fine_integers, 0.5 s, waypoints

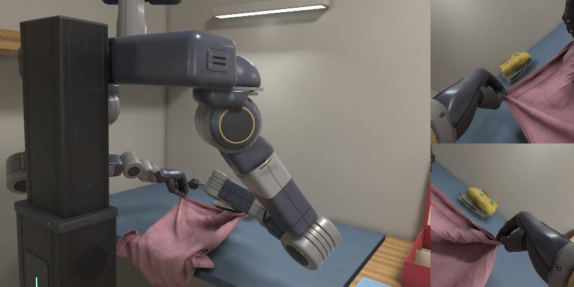R 479 16 94, 45 9 -89, 87 18 46, 0, tips 12 51 120, 21 51 124, 4 58 127, -13 49 121, -27 50 109. L 464 257 95, 45 -7 -89, -88 14 -45, 0, tips 17 -51 119, 17 -59 125, 4 -54 123, -12 -53 122, -27 -54 110. Base. Camera -457 -604 484, 78 61 -16, 62 -78 4
47917,1574,9363,17627,21667,5248,0,1211,5116,11975,2053,5060,12394,389,5795,12694,-1269,4855,12150,-2726,5031,10917,46371,25663,9459,-18142,21251,-5118,0,1662,-5064,11915,1700,-5878,12491,409,-5395,12321,-1221,-5299,12189,-2719,-5414,10953,0,0,0

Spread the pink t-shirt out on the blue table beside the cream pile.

46142,1609,9377,17642,21673,5235,0,1904,7210,10724,1951,3679,11670,421,4459,11985,-1269,4849,12151,-2718,5027,10918,44575,25711,9440,-18146,21267,-5099,0,1889,-6950,10838,1938,-3941,11684,430,-4895,12066,-1222,-5373,12190,-2709,-5412,10954,1725,-96,0
